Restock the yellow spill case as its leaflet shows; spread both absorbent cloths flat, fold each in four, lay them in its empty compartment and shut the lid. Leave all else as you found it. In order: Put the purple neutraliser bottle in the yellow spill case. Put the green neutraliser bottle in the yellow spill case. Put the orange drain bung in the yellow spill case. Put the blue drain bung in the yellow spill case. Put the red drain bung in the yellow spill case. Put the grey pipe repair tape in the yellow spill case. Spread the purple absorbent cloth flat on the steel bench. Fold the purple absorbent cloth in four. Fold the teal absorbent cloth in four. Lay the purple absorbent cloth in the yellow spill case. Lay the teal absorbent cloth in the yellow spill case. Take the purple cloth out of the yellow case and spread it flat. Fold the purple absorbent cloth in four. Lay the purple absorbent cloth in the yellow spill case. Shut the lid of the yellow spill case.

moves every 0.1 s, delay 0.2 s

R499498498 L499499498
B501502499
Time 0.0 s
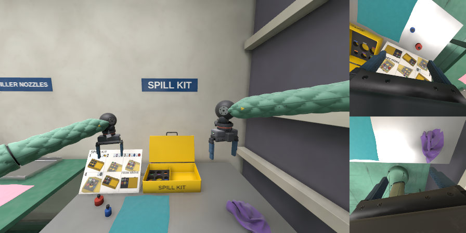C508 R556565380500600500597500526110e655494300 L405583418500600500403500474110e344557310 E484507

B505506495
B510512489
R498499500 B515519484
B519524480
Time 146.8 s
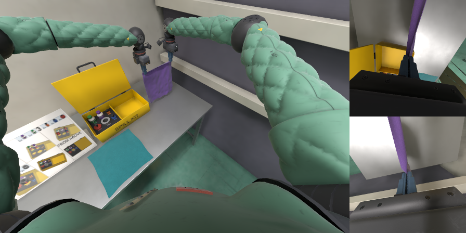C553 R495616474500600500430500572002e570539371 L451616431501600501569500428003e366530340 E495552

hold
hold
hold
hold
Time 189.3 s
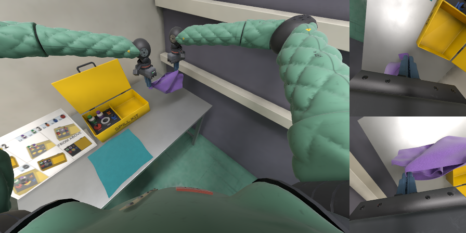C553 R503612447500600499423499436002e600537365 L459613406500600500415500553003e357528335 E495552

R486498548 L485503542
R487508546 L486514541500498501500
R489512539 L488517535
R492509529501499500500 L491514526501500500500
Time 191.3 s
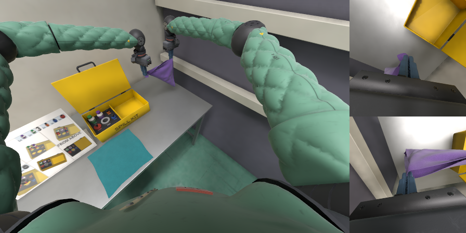C553 R496613475500600500428500431002e571543371 L451618431500600500413500549003e365533340 E495552

hold
hold
hold
hold
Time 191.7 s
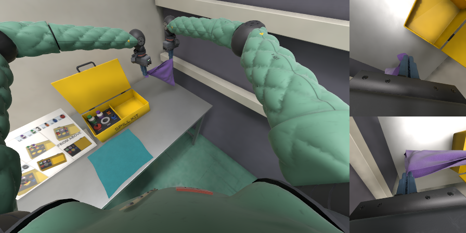C553 R496613475500600500428500430002e572543371 L451618431500600500413500549003e365533340 E495552

hold
hold
hold
hold
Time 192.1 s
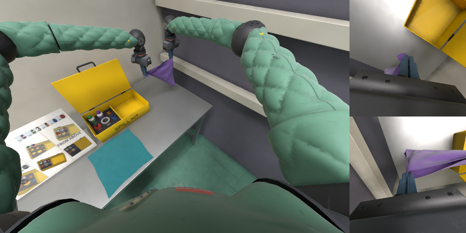C553 R496613475500600500428500431002e571543371 L451618431500600500413500549003e365533340 E495552

hold
hold
hold
hold
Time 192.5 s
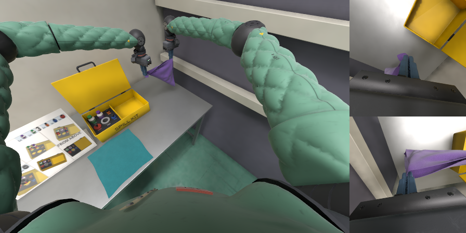C553 R496613475500600500428500430002e572543371 L451618431500600500413500549003e365533340 E495552

hold
hold
hold
hold
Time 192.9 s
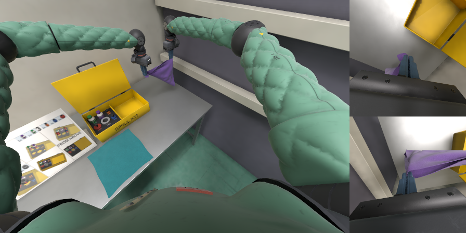C553 R496613475500600500428500431002e572543371 L451618431500600500413500549003e365533340 E495552

hold
hold
hold
hold
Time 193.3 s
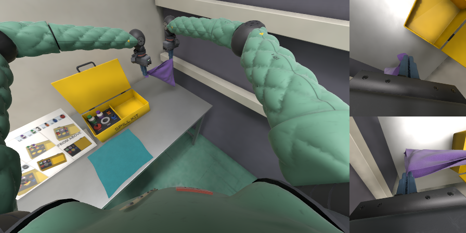C553 R496613475500600500428500430002e572543371 L451618431500600500413500549003e365533340 E495552

hold
R506511494 L506507494
R511524488 L512517489
R517535483 L518527484500501501500e513517511
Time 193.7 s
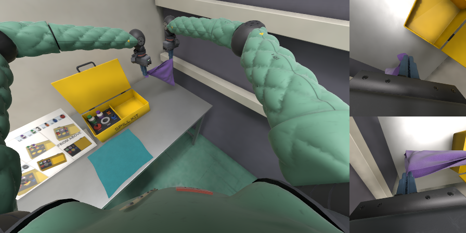C553 R496614474500600500428500430002e573544371 L451618431500600500413500549003e365534341 E495552

R521537479500500500500 L522531480500502501500e515517512
R525538475 L525534476500503500500e514518511
R526537473 L526534473500503500500
R527536472 L527533472500504500500
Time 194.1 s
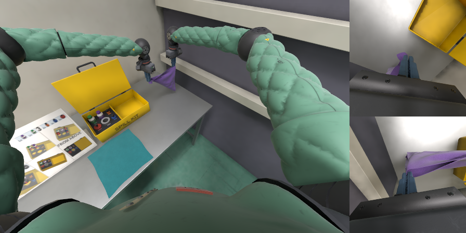C553 R504631466500600500428500431002e586550369 L460632423500600500414500551003e368538343 E495552

R527534472 L527534472500504500500
R527534472 L527534472500504500500
R527534471 L527534472500505500500
R527533472e519516493 L527532473500505500500
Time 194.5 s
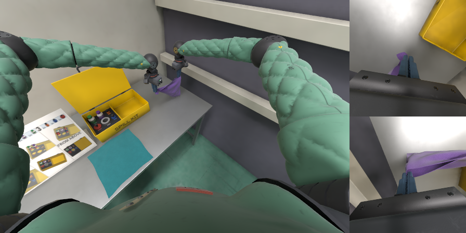C553 R513645456500600500428500431002e601556365 L469646413500600500417500555003e372545346 E495552

R528533472e518516493 L527534471500505500500
R527532472 L528533471500504500500
R529534470 L528534470500504500500
R527531471 L528531472500505499500e525523511
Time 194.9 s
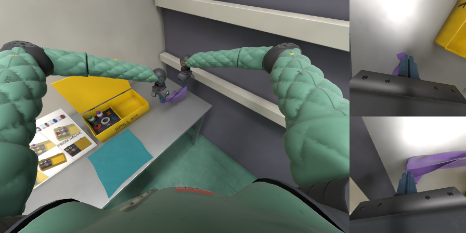C553 R525660444500600500428500431002e613560360 L481661401499600500421499561003e378554350 E495552

R528531471 L527531471500505499500
R525527473 L525526473500504500500
R523522476 L522524475500503500500
R518518479 L518519479500503500500
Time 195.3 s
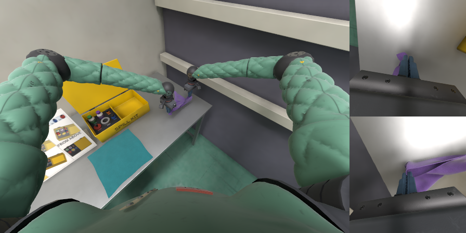C553 R537676431500600500428500431002e624565354 L493676388500600500426500567003e387561354 E495552

R515515482 L515515482500503500500
R514513485 L514513484
R513512486 L512512486500502499500
R507506491 L507506491
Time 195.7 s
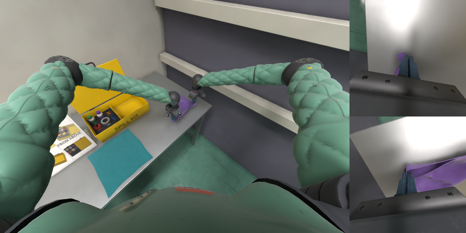C553 R544682424500600500428500431002e631568350 L500683381499600500428500570003e393567356 E495552

R502501496 L502501496
hold
hold
hold
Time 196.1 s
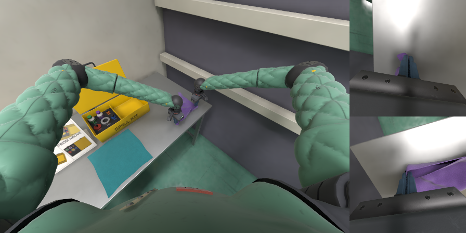C553 R547686421500600500428500431002e632569349 L502686378500600500429500571003e394568356 E495552

hold
L499497498
L498497498
hold
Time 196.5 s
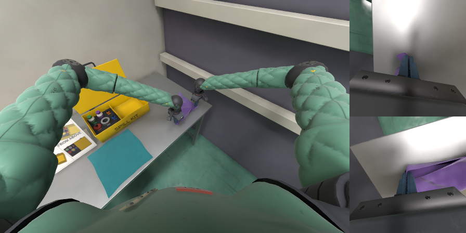C553 R547685421500600500428500431002e632569349 L502685378500600500429500571003e394568356 E495552

hold
hold
R499498499500500500528
hold
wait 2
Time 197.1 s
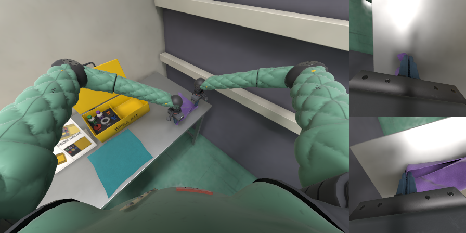C553 R547685421500600500428499431006e632569349 L502685378500600500429500571003e394568356 E495552

hold
hold
R499493499500499500500
R499480499500495500500e497492503
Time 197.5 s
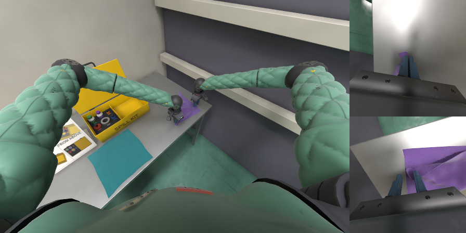C553 R547685421500600500428499431030e632569349 L502685378500600500429500571003e394568356 E495552

R499470500501488500500
R497472501501479499500
R497479501500473499500
R496484502499470500500
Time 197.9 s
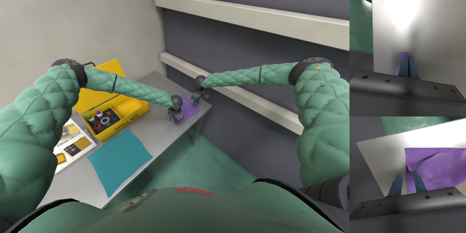C553 R546677421499600501437500422030e634563348 L502685378500600500429500571003e394568356 E495552

R497488502500469500500
R498491502500469500500
R498492501500469500500e491498506
R498494501500470500500
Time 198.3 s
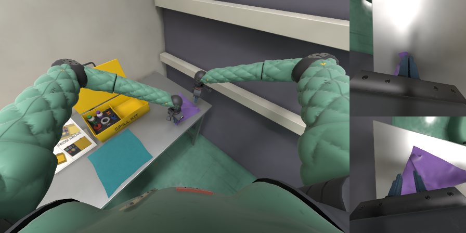C553 R545671423500600500483500402030e634561349 L502685378500600500429500571003e394568356 E495552

R498495501500470500500
R499496501500469500500
R499497501500469500500
R500497500500469500500
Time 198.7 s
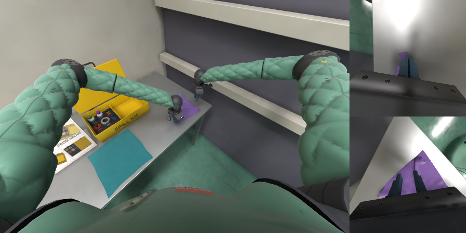C553 R545670424499600500527500404030e633560349 L502685378500600500429500571003e394568356 E495552

R499497500501472500500
R499497501501477500500e492502505
R499497500500483499500
R499497499500491499500
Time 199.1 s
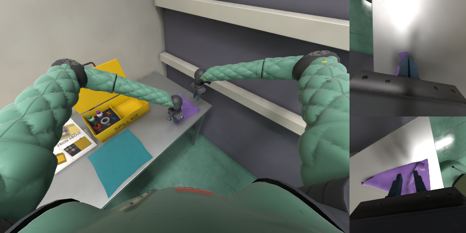C553 R545669424499600500563501423030e633559349 L502685378500600500429500571003e394568356 E495552

hold
hold
R504512490500500500500
R507526482500499500500
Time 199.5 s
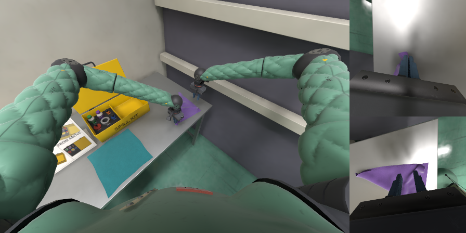C553 R545669424500600500570500428030e633558350 L502685378500600500429500571003e394568356 E495552

R509533478500498500500
R508529480
R506524484500499500500
R502517492
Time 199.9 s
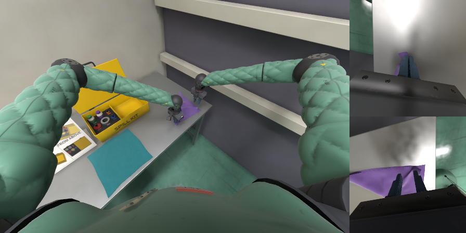C553 R548681417500600500571500430030e635564347 L502685378500600500429500571003e393568356 E495552

R499513496e490510505
R499511498500500500496
R499506500500501500500
R500502499500501500490
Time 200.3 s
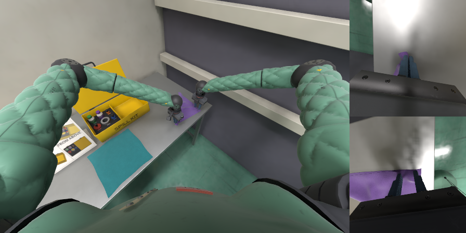C553 R549689415500600500571500430030e635568347 L502685378500600500429500571003e394568356 E495552

R501501499500502500500
R501501498500502500490
hold
R500501498500501499494
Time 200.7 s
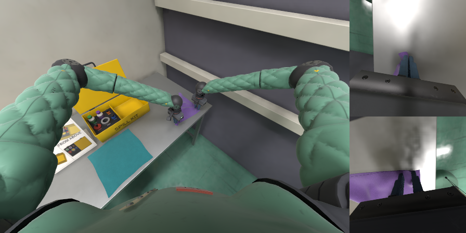C553 R549689415499600500570500429012e635568347 L502685378500600500429500571003e394568356 E495552

R500501498500502499494
hold
R500501498500501500500
R500500498
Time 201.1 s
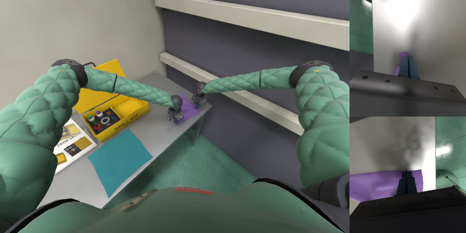C553 R549689415500600500568500427003e635568347 L502685378500600500429500571003e394568356 E495552

hold
hold
hold
R497490499
R495480500
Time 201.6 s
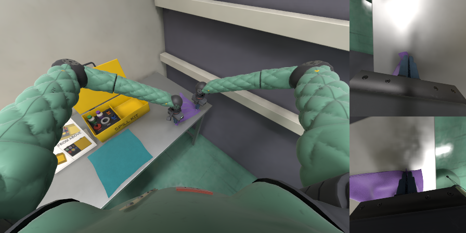C553 R549689415500600500568500427003e635568347 L502685378500600500429500571003e394568356 E495552

R492473502
R491472502
R489473502
R488474502e489492508
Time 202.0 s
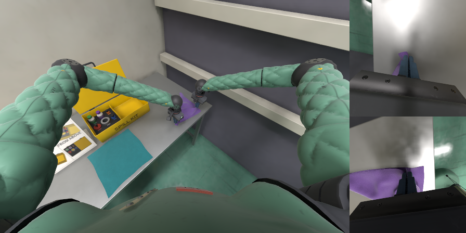C553 R546680416500600500568500427002e635564347 L502685378500600500429500571003e394568356 E495552

R488476503
R489478503
R493486501
hold
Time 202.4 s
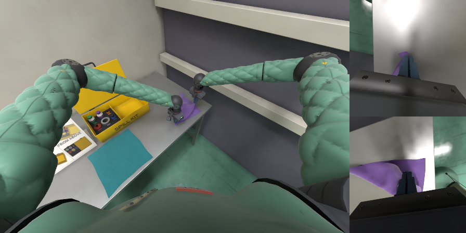C553 R542671417500600500568500427002e634559349 L502685378500600500429500571003e394568356 E495552

hold
hold
hold
hold
R497488501 L497482500500499500500
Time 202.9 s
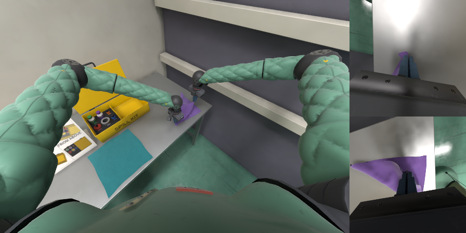C553 R541669418500600500568500427002e633559349 L502685378500600500429500571003e394568356 E495552

R496477503 L495465502500498500500
R495467505 L493451504501497500500
R495463505 L491445504500497500500
R494460507e492485506 L491442505500496500500e489468497
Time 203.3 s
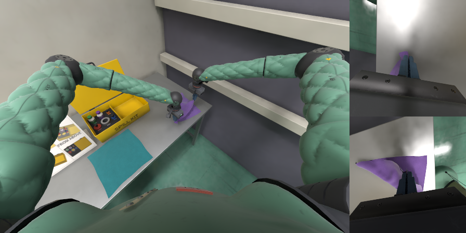C553 R540660419500600500568500427002e634556349 L500670379500600501427500568003e390561355 E495552

R493462509 L490444506500496500500
R491459513 L487443510500496500500
R488459514 L485446512499496500500
R484459517500499500500 L482449515499496501500
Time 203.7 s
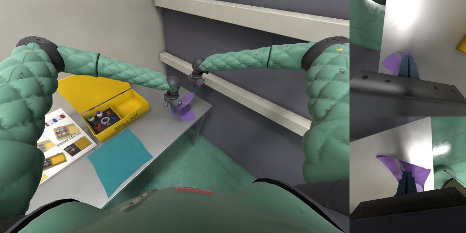C553 R537643425500600500568500427002e633547350 L496646383500600501423500564003e383546353 E495552

R481457520 L479448518500495500500e486477491
R480457523 L476451521500494500500e485478490
R477457525 L474454522500495500500e488482491
R475459528 L471458525500495500500e489485491
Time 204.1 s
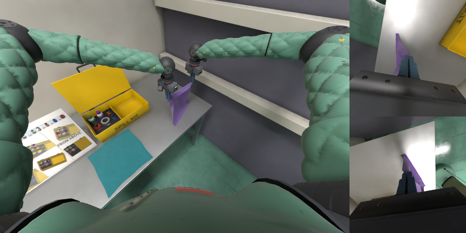C553 R530626434500600500569500427002e626541354 L487626392500600500418500558003e375534348 E495552

R472461531500499500500 L470461528500494500500
R469467535 L466467532500494500500
R466474538 L463475536500496500500
R464488538e437505522 L462489537500497500500
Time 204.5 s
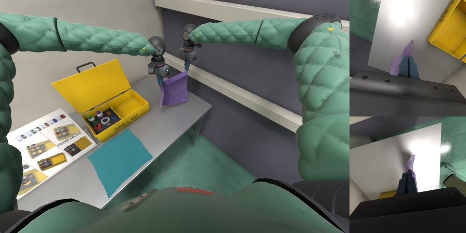C553 R518611449499600499569500428002e612536360 L474610405500600500414500551003e368527342 E495552

R463499539 L462499538
R464509539 L461510538500499501500
R467516536 L464516536501499501500e504517506
R472517530 L471516531e506516507
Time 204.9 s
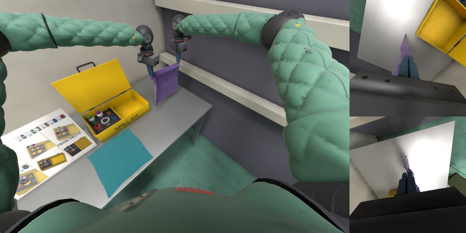C553 R503612466499600499569500428002e589538368 L459612422500600499413501549003e365530340 E495552

R479513523 L477512523e508514508
R490507512 L488506512
R499501502
L503497498
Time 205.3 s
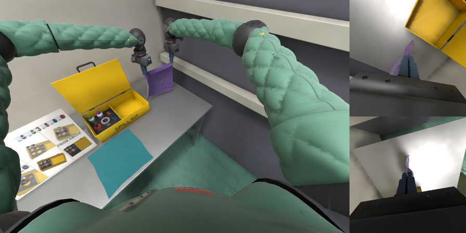C553 R496617474500600499569500428002e572544370 L451617430500600500413500549003e365533339 E495552

hold
L501499499500500500500
hold
hold
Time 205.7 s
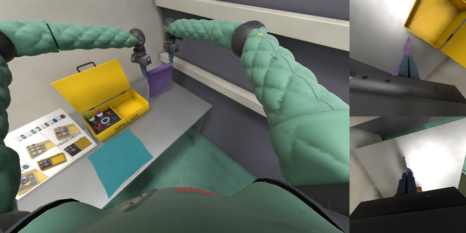C553 R496617475500600500569500428002e571544371 L451617431500600500413500549003e364533340 E495552

hold
hold
hold
hold
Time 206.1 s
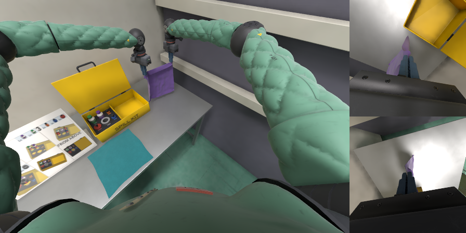C553 R496617474500600500569500428002e571544371 L451617431500600500413500549003e365533340 E495552

hold
hold
hold
hold
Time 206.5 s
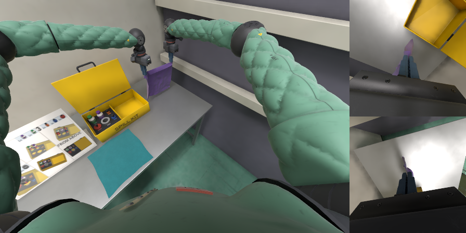C553 R496617475500600500569500428002e571544371 L451617431500600500413500549003e365533340 E495552

hold
hold
hold
hold
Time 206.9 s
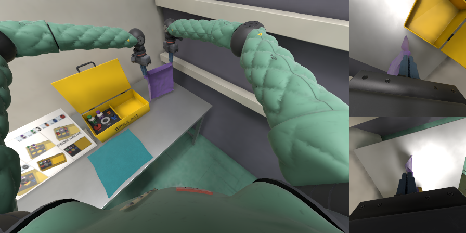C553 R496617474500600500569500428002e571544371 L451617431500600500413500549003e365533340 E495552

hold
hold
hold
hold
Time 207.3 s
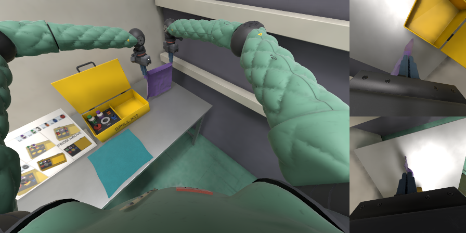C553 R496617475500600500569500428002e571544371 L451617431500600500413500549003e365533340 E495552

hold
hold
hold
hold
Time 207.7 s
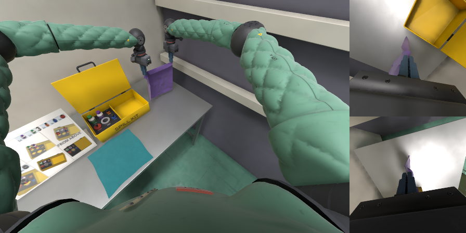C553 R496617474500600500569500428002e571544371 L451617431500600500413500549003e365533340 E495552

hold
hold
hold
hold
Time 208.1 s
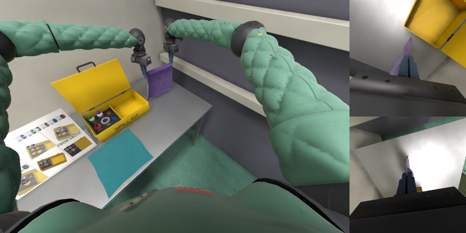C553 R496617475500600500569500428002e571544371 L451617431500600500413500549003e365533340 E495552

hold
hold
hold
hold
